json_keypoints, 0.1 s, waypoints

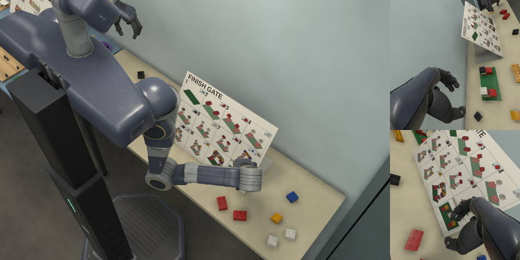R 278 -367 119, -1 1 -100, 77 64 0, 43, tips 15 18 124, 24 75 125, 6 76 126, -10 40 66, -21 39 60. L 406 319 311, 0 0 -100, -50 87 0, 42, tips 15 -18 125, 24 -75 125, 6 -75 125, -10 -41 66, -21 -39 59. Base. Camera -324 -727 1328, 44 41 -80, 68 -73 -1
{"right": {"points": [279.3, -368.7, 238.9, 253.6, -387.1, 118.9, 301.8, -346.9, 118.9], "thumb": [15.0, 17.9, 124.0], "index": [23.9, 75.3, 125.3], "middle": [6.0, 76.0, 125.5], "ring": [-10.0, 40.0, 66.0], "little": [-21.3, 38.8, 59.6]}, "left": {"points": [405.5, 318.8, 431.3, 390.3, 345.6, 311.3, 420.9, 292.0, 311.3], "thumb": [15.5, -18.4, 124.8], "index": [24.1, -75.4, 125.4], "middle": [6.3, -74.9, 125.4], "ring": [-10.0, -40.6, 65.8], "little": [-21.4, -38.7, 59.1]}, "base": [0.0, 0.0, 0.000]}

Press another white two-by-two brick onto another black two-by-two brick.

{"right": {"points": [261.9, -440.1, 219.6, 234.8, -457.8, 99.8, 286.5, -421.7, 99.4], "thumb": [15.1, 17.9, 124.0], "index": [23.5, 75.8, 125.3], "middle": [6.8, 75.9, 125.5], "ring": [-10.1, 39.9, 65.9], "little": [-20.9, 38.8, 59.7]}, "left": {"points": [404.9, 318.9, 431.2, 390.5, 346.3, 311.2, 420.7, 292.0, 311.2], "thumb": [15.4, -18.5, 124.8], "index": [24.0, -75.7, 125.4], "middle": [6.2, -75.5, 125.4], "ring": [-10.1, -40.3, 65.1], "little": [-20.8, -38.9, 58.1]}, "base": [-0.1, -0.1, -0.001]}
